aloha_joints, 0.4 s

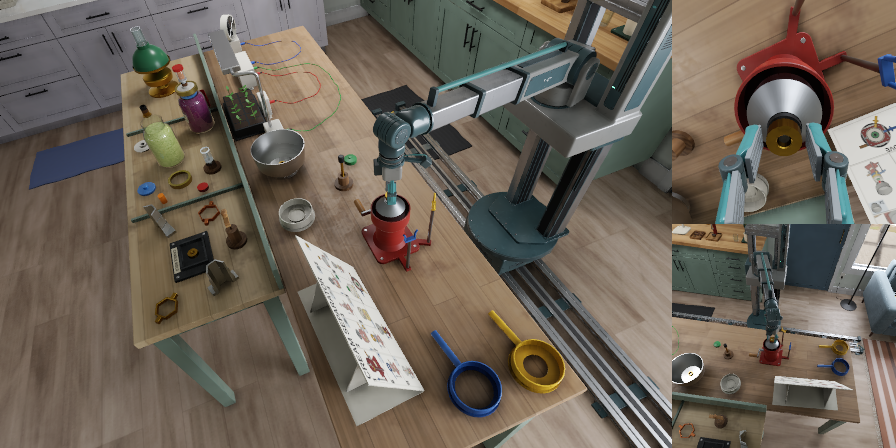R joints -15 100 165 166 0 -100 -143, 801 206 225, 0 0 -100, 36 93 0, 40. Torso joints 629. Camera 1167 917 1071, -16 -62 -77, -93 36 -9
[-0.267, 1.740, 0.165, 0.166, 0.000, -1.743, -2.501, 0.42, 0.629]

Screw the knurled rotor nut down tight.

[-0.268, 1.740, 0.165, 0.166, -0.001, -1.744, -2.903, 0.42, 0.629]
